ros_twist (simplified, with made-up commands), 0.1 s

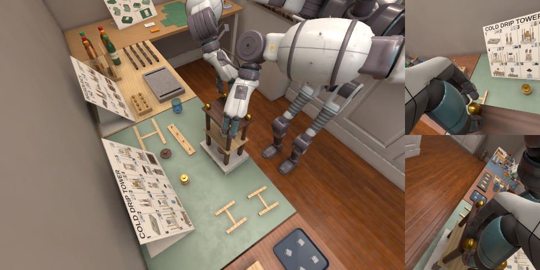R 674 -108 333, 2 0 -100, 3 100 0, 32, tips 21 32 154, 34 84 155, 9 84 154. L 758 29 332, 0 -2 -100, -78 -62 1, 32, tips 22 -32 154, 33 -84 155, 9 -85 154. Base. Camera 1063 317 861, -31 -49 -82, -81 58 -4

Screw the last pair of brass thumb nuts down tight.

right_twist: {linear: {x: 0.004, y: -0.005, z: 0.002}, angular: {x: 0.05, y: 0.02, z: 1.97}}
right_gripper: {position: 0.022}
right_thumb: {thumb_x: 0.000, thumb_y: 0.011, thumb_z: 0.000}
right_index: {index_x: 0.000, index_y: -0.012, index_z: 0.000}
right_middle: {middle_x: 0.000, middle_y: -0.040, middle_z: 0.000}
left_twist: {linear: {x: -0.006, y: -0.002, z: -0.017}, angular: {x: 0.00, y: 0.01, z: 1.97}}
left_gripper: {position: 0.022}
left_thumb: {thumb_x: 0.000, thumb_y: -0.012, thumb_z: 0.000}
left_index: {index_x: 0.000, index_y: 0.012, index_z: 0.000}
left_middle: {middle_x: 0.000, middle_y: 0.030, middle_z: 0.000}
cmd_vel: {linear: {x: 0.000, y: 0.000}, angular: {z: 0.00}}
